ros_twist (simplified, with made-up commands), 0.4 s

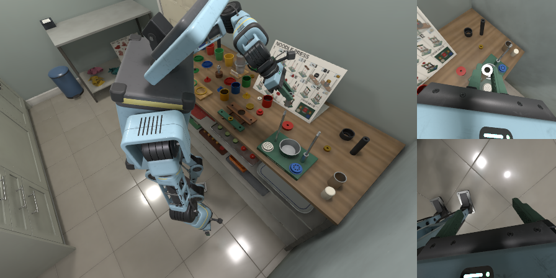R 118 -301 393, 0 0 -100, -2 -100 0, 110. L 519 -40 1179, 64 -29 -71, -42 -91 -1, 21. Base. Camera 207 -619 1716, -3 60 -80, 100 -6 -8

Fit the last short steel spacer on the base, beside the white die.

right_twist: {linear: {x: 0.000, y: 0.000, z: 0.000}, angular: {x: 0.00, y: 0.00, z: 0.00}}
right_gripper: {position: 0.110}
left_twist: {linear: {x: -0.008, y: -0.018, z: -0.024}, angular: {x: -0.02, y: -0.01, z: -0.36}}
left_gripper: {position: 0.016}
cmd_vel: {linear: {x: 0.000, y: 0.000}, angular: {z: 0.000}}
